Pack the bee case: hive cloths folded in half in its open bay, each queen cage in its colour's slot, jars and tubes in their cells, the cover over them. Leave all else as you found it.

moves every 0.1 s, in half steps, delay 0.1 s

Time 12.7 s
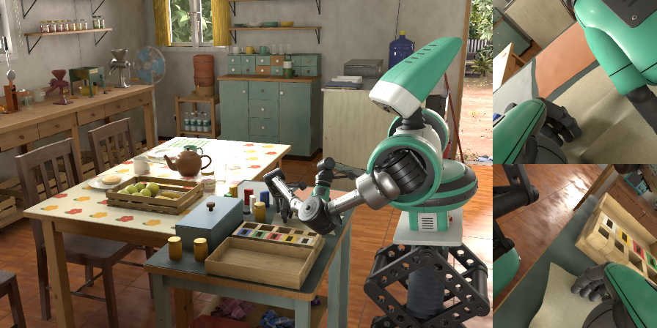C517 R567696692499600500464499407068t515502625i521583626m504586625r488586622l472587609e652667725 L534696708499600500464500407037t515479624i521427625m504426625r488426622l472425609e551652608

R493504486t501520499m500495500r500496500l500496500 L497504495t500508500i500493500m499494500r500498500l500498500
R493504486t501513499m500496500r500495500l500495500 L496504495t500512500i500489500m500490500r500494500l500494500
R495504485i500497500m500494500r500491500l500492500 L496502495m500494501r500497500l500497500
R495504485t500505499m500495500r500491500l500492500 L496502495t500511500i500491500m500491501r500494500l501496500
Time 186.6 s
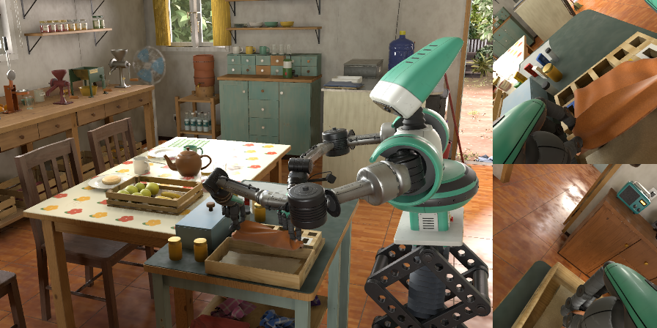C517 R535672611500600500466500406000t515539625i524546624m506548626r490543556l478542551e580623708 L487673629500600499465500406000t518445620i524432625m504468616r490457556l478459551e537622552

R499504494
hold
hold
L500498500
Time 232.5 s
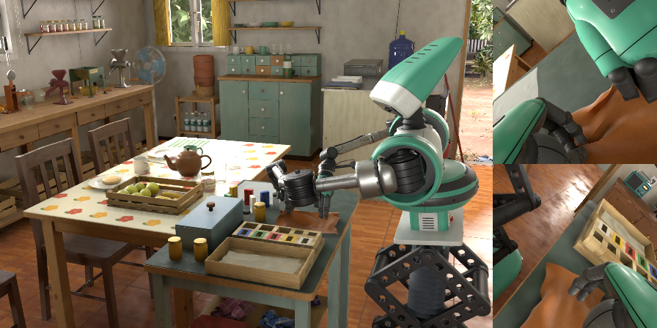C517 R571688699500600500465500406051t515514625i524580626m506580626r490540566l479539560e652621754 L536688709500600500465500406000t517459623i524445624m506449625r490457556l478458551e538629606

hold
Rt500498500i500502500m500502500
Rt500497500i500503500m500503500
hold
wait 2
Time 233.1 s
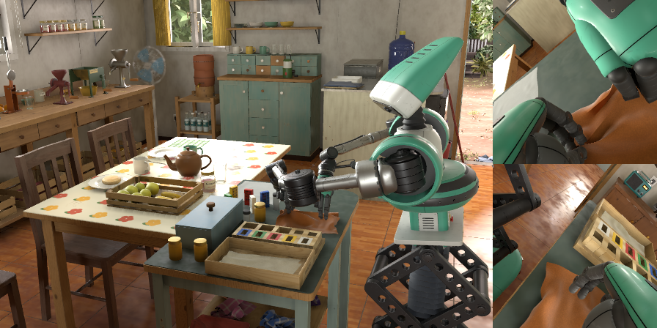C517 R571688699500600500465500406059t514510625i524584626m506584625r490540566l479539560e652621754 L536688709500600500465500406000t517459623i524445624m506449625r490457556l478458551e538629605

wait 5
R505502506t501502500i500498500m500498500
R509504514t501506500i499498500m500497500l500500499
R511508519t500502500i500499500m500498500l500501500
R512508521t500504500i500495500m500495500
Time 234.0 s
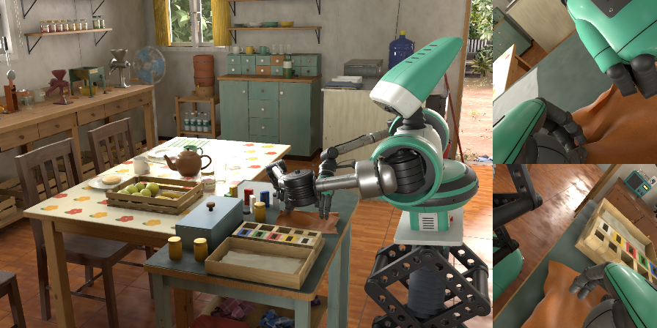C517 R572688701500600500465500406054t515513625i524582626m506582626r490540566l479539559e654620753 L536688709500600500465500406000t517459623i524445624m506449625r490457556l478458551e538629605

R512508521t500503500
R510506520
Rt500509499i499496499m500495499r500501499l500500499
Rt500501500i500499500m500499500r500500501l500499500
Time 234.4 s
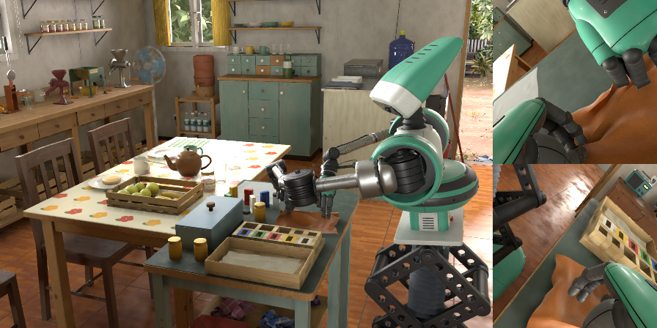C517 R574690705500600500465500406045t515517625i524577626m506577625r490540565l479540560e656619753 L536688709500600500465500406000t517459623i524445624m506449625r490457556l478458551e538629605

R500500500r500500501
Rr500500501
hold
hold
R500512500
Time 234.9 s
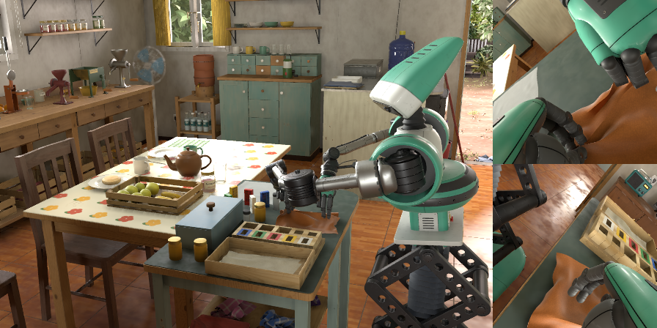C517 R574690705500600500465500406045t515517625i524577626m506577625r490540566l479539560e656619753 L536688709500600500465500406000t517459623i524445624m506449625r490457556l478458551e538629605

R500524500
R500530500
R500524500
R502516499
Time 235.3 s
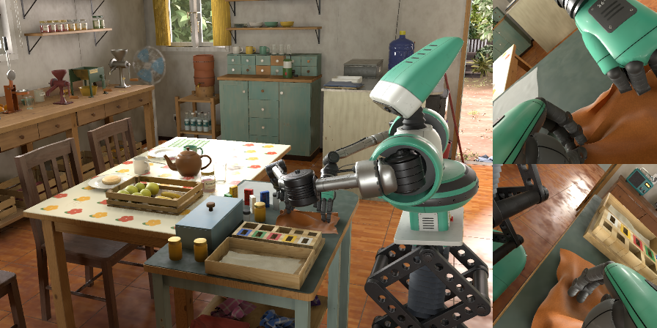C517 R574695705500600500465500406045t515517625i524577626m506577625r490540566l479539560e655621753 L536688709500600500465500406000t517459623i524445624m506449625r490457556l478458551e538629605

R501510497
R501508497 Lm498518489
hold
Rt500504500i500496500m500497500
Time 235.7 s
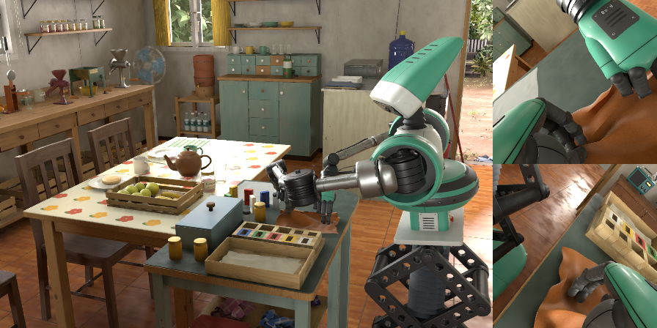C517 R574696705500600501465501406046t515516625i524577626m506577625r490540566l479539560e655621753 L536688709500600500465500406000t518459623i524445624m507449625r490457556l478458551e539629606

Rt500506500i500494500m500495500
Rm500495500
Rt500501500i500493500m500494500 L500500500
Ri500493500m500495500 Li496513494
Ri500492500m500495500
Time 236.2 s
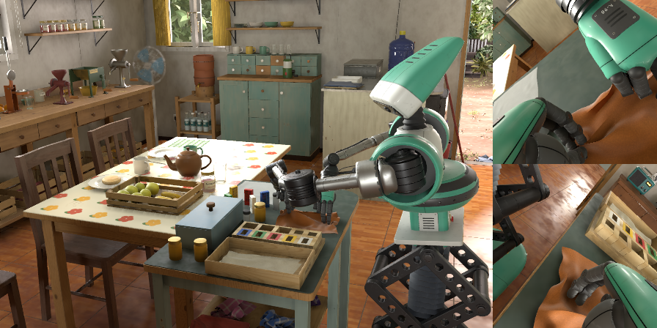C517 R574696705500600501465500406042t515515625i524574626m506571626r490540566l479539560e655621753 L536688709500600500465500406000t518459623i524445624m507449625r490457556l478458551e538629605

Ri500497499m500494500
Rm500494500
Rm500494500
Rm500494500
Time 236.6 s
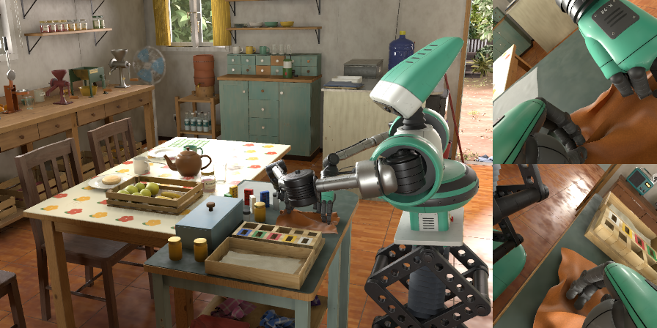C517 R574696705500600500465500406037t515515625i524571626m506564626r490540566l479539560e655621753 L536688709500600500465500406000t518459623i522445624m507449625r490457556l478458551e538629605

R501506502m500494500
Rm500494500
Rm500496499
Rt501517497i499493498m499492496r500500499l500500499
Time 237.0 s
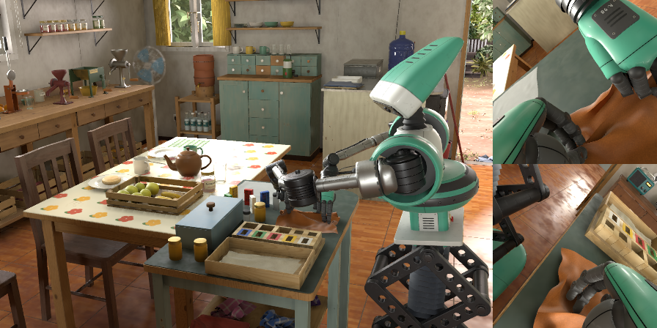C517 R574696705500600500465500406035t515515625i524571625m507559626r490540566l479539560e655621753 L536688709500600500465500406000t518459623i522445624m507449625r490457556l478458551e538629605

Rt502531493i498486497m499487493r500500497l501500497
Rt504540487i498482495m499484491
Rt503531489i498485496m499487494r500500497l501501497
Rt502520491i499489496m498488495r500500497l501501497
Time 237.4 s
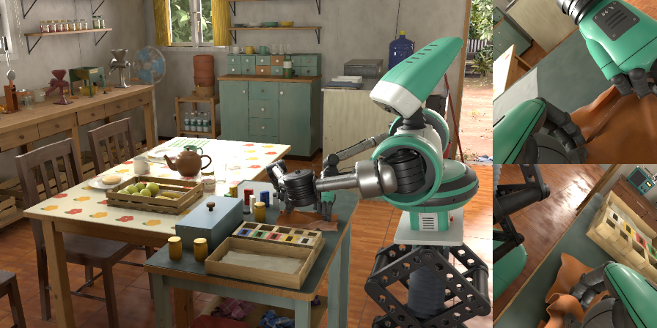C517 R574697705500600500465500406000t517539620i522555622m508550621r490540563l479539557e655622753 L536688709500600500465500406000t518459623i522444624m507449625r490457556l478458551e538629605

R502500499t502521491i499491498m497487495
Rt502522490i499491497m496485494r500500497l500500498
Rt502523490i498491497m497484493r500500497l500500498
Rt502524489i498489496m498483492l500500498
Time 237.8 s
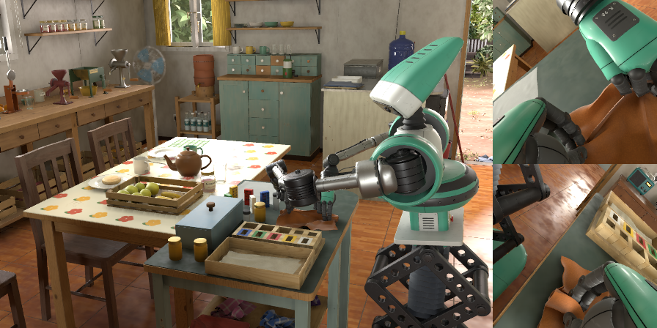C517 R574696705500600500465500406000t517539621i523553622m506549624r490540560l479540554e655622753 L536688709500600500465500406000t518459623i522444624m507449625r490457556l478458551e538629605

Rt502525488m497482491r500501497l500501498
Rt502526488i498488496
R503500501t502527487i498488495m497482490l500501499 L498498501
R501486497t502528487i498487495r500501499l500501499 L498492501
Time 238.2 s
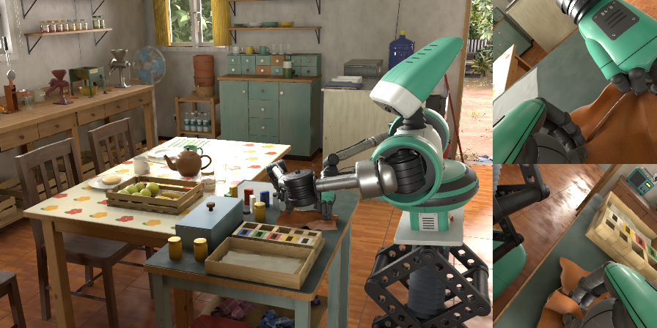C517 R574696705499600500465500406000t517538622i522552623m507547625r490541557l479541552e655621753 L536688709500600500465500406000t518459623i522444624m507449625r490457556l478458551e538629605

R501472493t503529486 L498484501
R499460489i498487494r499501499l500501499 L497476499
R496454487t502530485r499501499 L499472498
R493452486i497487494r499502499 L497470499
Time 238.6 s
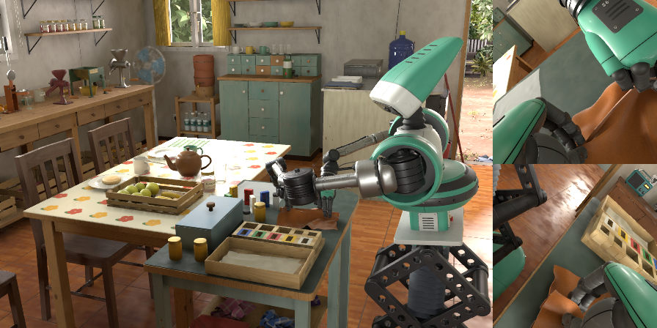C517 R574689703500600500465500406000t517538622i523551624m507547625r490542556l478542551e655620753 L535684709500600500466500406000t518459623i522444624m507449625r490457556l478458551e538627605

R490452485t502530485 L496468500
R488452484 L493464499
R487452482i499485494 L490460498e495476498
R484452481i499485493 L488460497e495474498
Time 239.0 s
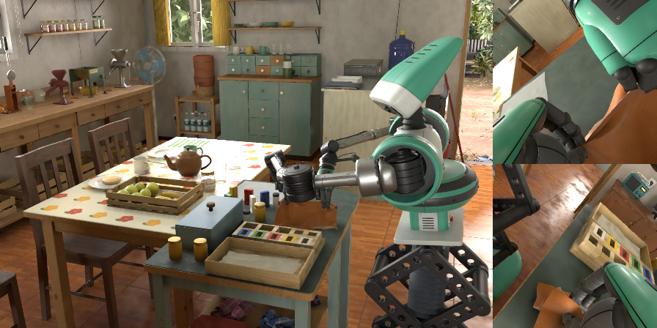C517 R571679700500600500465500406000t518539622i523552624m507547625r489543556l478542551e653619754 L534677709500600500466500406000t518459623i522444624m507449625r490457556l478458551e537623605

R484452481 L485458496
R484454481t501529486i493487494 L484460494
R483456479e474490501 L483460493
R483458479i496485493 L481464489
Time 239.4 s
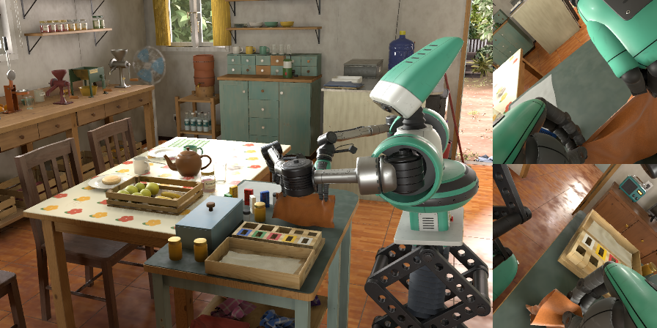C517 R568670696500600500465500406000t518540622i522553625m506545625r489543556l478542551e649618754 L531668708500600500466500406000t518459623i522444624m507449625r490457556l478458551e536619604

R483460479t502529485i497483492 L482466486
R483466479 L482468486
R484470481 L485472487
R490482489i493485493 L489484492
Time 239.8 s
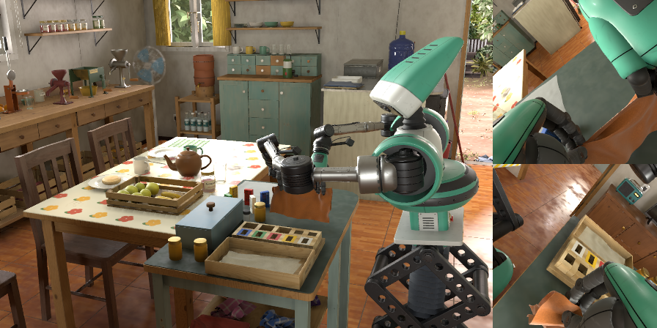C517 R564662692500600500465500406000t519540622i527551625m506545625r489543556l478542551e643617754 L528662705500600500466500406000t518459623i522444624m507449625r490457556l478458551e535617602

hold
hold
Rt501530485
hold
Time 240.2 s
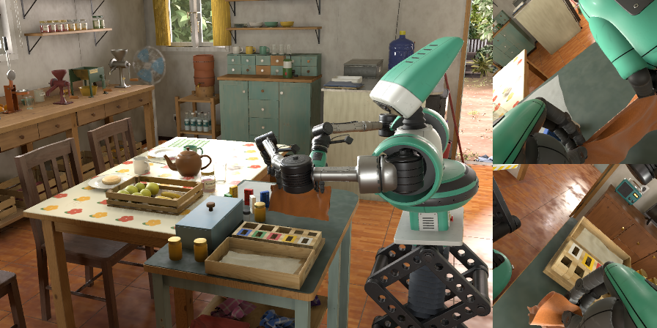C517 R563661691500600500465500406000t519540622i527551625m506545625r489543556l478542551e642617754 L527661705500600500466500406000t518459623i522444624m507449625r490457556l478458551e535616602

hold
hold
hold
hold
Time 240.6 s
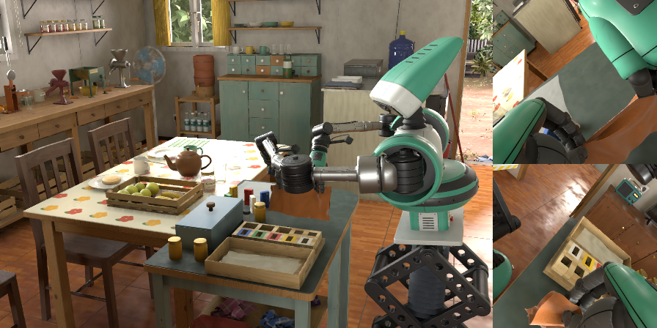C517 R563661691500600500465500406000t519541623i527552625m506545625r489543556l478542551e642617754 L527661705500600500466500406000t518459623i522444624m507449625r490457556l478458551e535616602

hold
hold
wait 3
R495502480 L493500481
R490502461 L486502462
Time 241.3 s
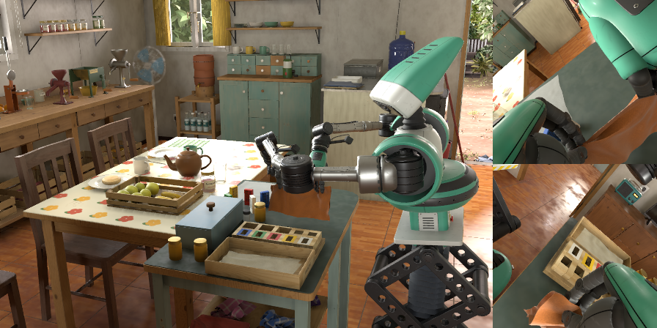C517 R563661691500600500465500406000t519541623i527552625m506545625r489543556l478542551e641617754 L527661705500600500466500406000t518459623i522444624m507449625r490457556l478458551e534616601

R484502448 L482504449
R483504446 L481504447e489500450
R482506444 L480506445
R482508444 L480508445
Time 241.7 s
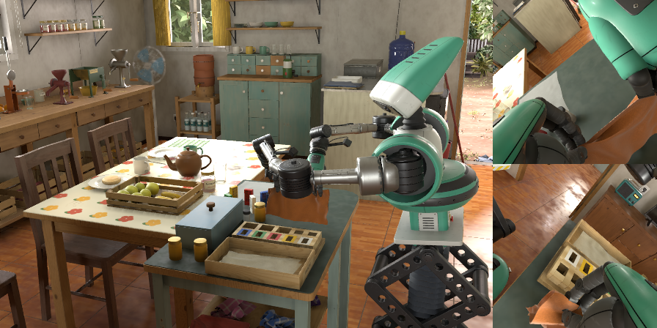C517 R560662681500600500465500406000t519541623i527552625m506545625r489543556l478542551e632620752 L523662695500600500466500406000t518459623i522444624m507449625r490457556l478458551e532617590

R479508443 L477510444
R477510442e447506483 L475510443
R477514442 L474514442
R477520442 L474518442
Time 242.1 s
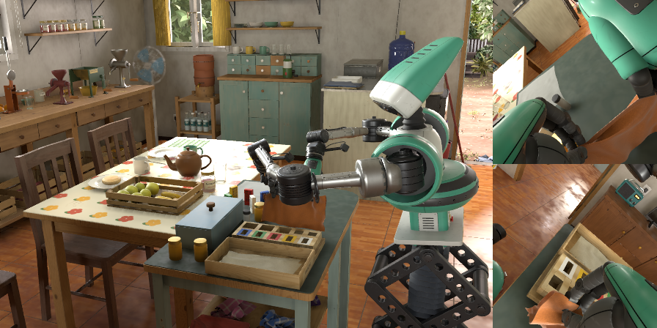C517 R555664670500600500465500406000t519541623i527552625m506545625r489543556l478542551e621621749 L519664683500600500466500406000t518459623i522444624m507449625r490457556l478458551e532619580

R476524441 L472524442
R471526441 L470526443e503506456
R471526441 L470528443
R471526441 L470526443
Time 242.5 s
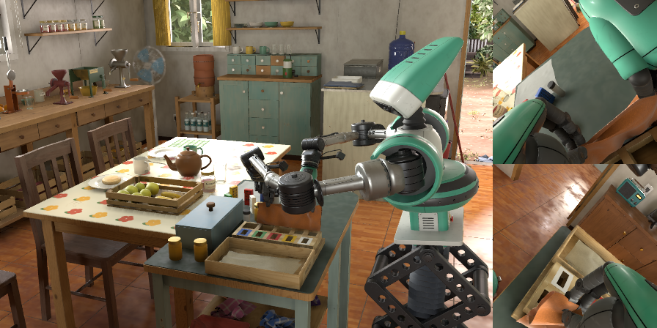C517 R549669658500600500465500406000t519541623i527552625m506545625r489543556l478542551e610625743 L513668671500600500466500406000t518459623i522444624m507449625r490457556l478458551e532621571

R471526441 L469526441
R469526441e452508461 L468524442
R469524441 L468524442
R469520441 L467520445
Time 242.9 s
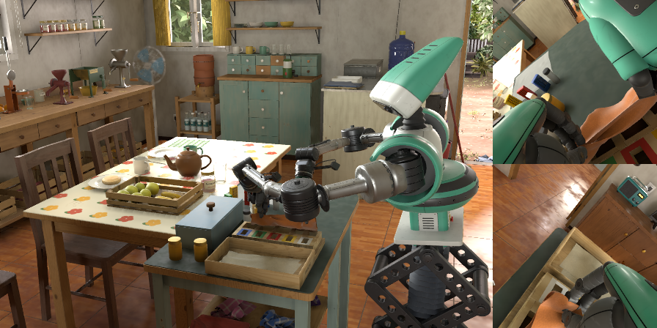C517 R543674646501600500465500406000t519541623i527552625m506545625r489543556l478542551e599627734 L507673660500600500466500406000t518459623i522444624m507449625r490457556l478458551e534623563

R471518441 L469518444
R471514441 L469514441
R476512441 L473510440e510496466
R478510440 L474508442e509494469
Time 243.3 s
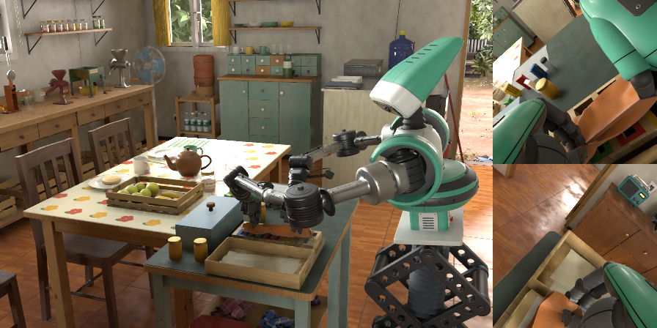C517 R536677635500600500466500406000t519541623i527552625m506545625r489543556l478542551e591629724 L500677648500600500466500406000t518459623i522444624m507449625r490457556l478458551e536624557

R478506442 L476506445e510496471
R478504442 L477508444500500500500
R481504443 L478504446
R483504446 L479502448
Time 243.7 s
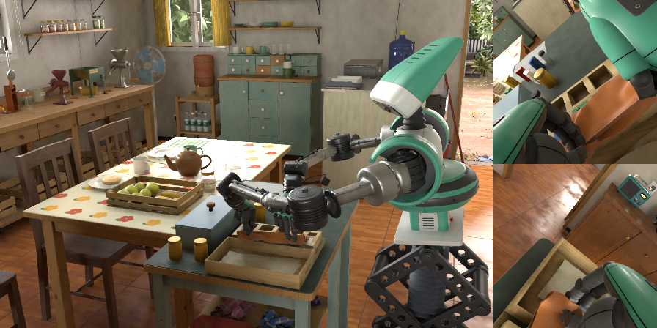C517 R532678623500600500466501406000t519541623i527552625m506545625r489543556l478542551e584629714 L495678636500600500466500406000t518459623i522444624m507449625r490457556l478458551e538623551

R484504448 L481502451
R486502453 L484502454
R492500470 L491502471
R498500487
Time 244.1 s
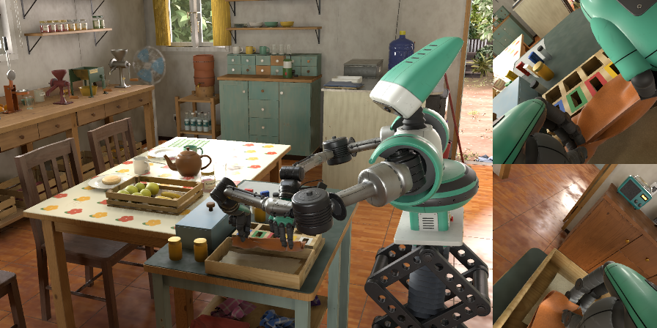C517 R528679613500600500466501406000t519541623i527552625m506545625r489543556l478542551e581630706 L492678626500600500466500406000t518459623i522444624m507449625r490457556l478458551e540623547

hold
hold
hold
hold
